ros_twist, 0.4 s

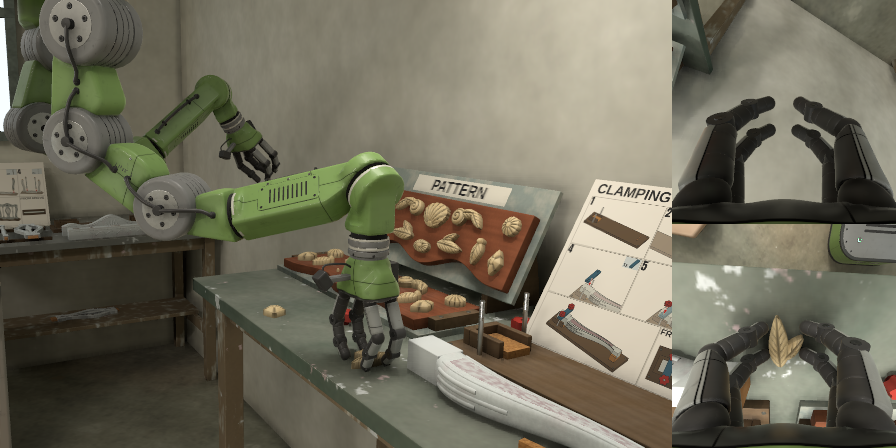R 396 -495 15, 0 0 -100, -8 100 0, 34, tips 18 -25 147, 18 25 146, -18 26 147, -18 -25 146. L 586 299 205, 59 12 -80, -37 92 -13, 19, tips 19 17 147, 18 -18 147, -18 -18 147, -18 17 147. Base. Camera -111 -1268 371, 50 85 -17, 87 -50 2

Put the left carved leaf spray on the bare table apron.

right_twist: {linear: {x: 0.000, y: 0.000, z: 0.000}, angular: {x: 0.00, y: 0.00, z: 0.00}}
right_gripper: {position: 0.019}
right_thumb: {thumb_x: 0.000, thumb_y: 0.016, thumb_z: 0.000}
right_index: {index_x: 0.000, index_y: -0.014, index_z: 0.000}
right_middle: {middle_x: 0.000, middle_y: -0.001, middle_z: 0.000}
right_ring: {ring_x: 0.000, ring_y: -0.003, ring_z: 0.000}
left_twist: {linear: {x: 0.000, y: 0.000, z: 0.000}, angular: {x: 0.00, y: 0.00, z: 0.00}}
left_gripper: {position: 0.020}
left_thumb: {thumb_x: 0.000, thumb_y: 0.000, thumb_z: 0.000}
left_index: {index_x: 0.000, index_y: 0.000, index_z: 0.000}
left_middle: {middle_x: 0.000, middle_y: 0.000, middle_z: 0.000}
left_ring: {ring_x: 0.000, ring_y: 0.000, ring_z: 0.000}
cmd_vel: {linear: {x: 0.000, y: 0.000}, angular: {z: 0.000}}
